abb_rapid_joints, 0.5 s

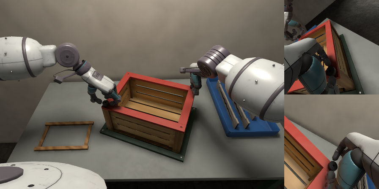R joints 148 46 -107 101 79 -58 44, 837 -160 190, 0 -1 -100, 96 27 -1, 20, tips 24 30 134, 25 86 135, 9 54 93. L joints -16 120 57 118 128 -52 -37, 618 175 189, -1 1 -100, -18 98 1, 19, tips 24 -30 133, 25 -86 135, 9 -54 93. Torso joints 285. Base. Camera 191 -175 764, 65 27 -71, 36 -93 -3
T_ROB_R: MoveAbsJ [147.9,46.3,-107.4,100.9,79.3,-58.0,44.2], vmax, fine, tool0;
T_ROB_R: g_MoveTo 20.1;
T_ROB_R: Set_thumb [24.2,29.7,133.6];
T_ROB_R: Set_index [25.4,86.2,135.5];
T_ROB_R: Set_middle [8.9,54.3,92.6];
T_ROB_L: MoveAbsJ [-16.1,119.8,56.8,117.8,127.8,-51.5,-36.9], vmax, fine, tool0;
T_ROB_L: g_MoveTo 19.4;
T_ROB_L: Set_thumb [24.2,-30.4,133.4];
T_ROB_L: Set_index [25.3,-86.1,135.0];
T_ROB_L: Set_middle [8.6,-54.4,92.6];
Set_torso [284.8];
Set_base [0.0,0.0,0.0];

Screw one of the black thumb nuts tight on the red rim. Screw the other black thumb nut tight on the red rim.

T_ROB_R: MoveAbsJ [141.0,47.0,-99.9,90.4,108.3,-55.1,-13.3], vmax, fine, tool0;
T_ROB_R: g_MoveTo 20.4;
T_ROB_R: Set_thumb [24.4,29.4,133.6];
T_ROB_R: Set_index [25.4,86.2,135.6];
T_ROB_R: Set_middle [8.9,54.4,92.7];
T_ROB_L: MoveAbsJ [-0.6,121.1,41.6,129.0,96.7,-40.2,21.9], vmax, fine, tool0;
T_ROB_L: g_MoveTo 19.7;
T_ROB_L: Set_thumb [24.4,-30.5,133.3];
T_ROB_L: Set_index [25.4,-86.4,135.2];
T_ROB_L: Set_middle [8.7,-54.4,92.2];
